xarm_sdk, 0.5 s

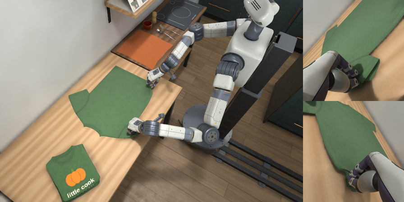R 446 311 832, 1 2 -100, 69 72 3, 0, tips 14 43 124, 21 49 125, 4 51 126, -12 47 122, -28 49 109. L 357 631 832, 3 -1 -100, -98 21 -3, 0, tips 13 -39 125, 22 -49 125, 4 -50 125, -12 -47 122, -28 -49 109. Base. Camera 71 1080 1917, 24 -51 -83, -85 -52 7
right.set_servo_cartesian([445.5, 311.4, 832.5, 178.6, -0.5, 136.2])
right.set_gripper_position(0)
right.move_thumb(14.1, 43.2, 123.8)
right.move_index(20.7, 49.3, 125.3)
right.move_middle(3.7, 50.7, 125.9)
right.move_ring(-12.5, 47.4, 122.1)
right.move_little(-27.8, 49.2, 109.1)
left.set_servo_cartesian([356.7, 631.1, 832.2, -178.2, 0.1, -101.8])
left.set_gripper_position(0)
left.move_thumb(13.2, -38.5, 125.0)
left.move_index(21.7, -49.4, 125.4)
left.move_middle(4.4, -49.7, 125.5)
left.move_ring(-12.5, -47.0, 122.0)
left.move_little(-28.0, -49.3, 109.2)
base.move(0.0, 0.0, 0.0)

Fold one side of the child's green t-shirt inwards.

right.set_servo_cartesian([409.1, 301.7, 841.7, 178.6, -0.4, 136.2])
right.move_thumb(18.7, 71.4, 109.3)
right.move_index(19.3, 32.2, 117.0)
right.move_middle(4.7, 41.3, 120.7)
right.move_ring(-12.5, 47.3, 122.1)
right.move_little(-27.8, 49.1, 109.1)
left.set_servo_cartesian([319.5, 619.6, 842.1, -178.3, 0.0, -101.9])
left.move_thumb(18.7, -71.3, 109.5)
left.move_index(18.6, -30.3, 116.6)
left.move_middle(4.9, -40.8, 120.7)
left.move_ring(-12.5, -46.8, 122.0)
left.move_little(-27.8, -49.8, 109.1)
base.move(-0.2, 0.0, 0.0)
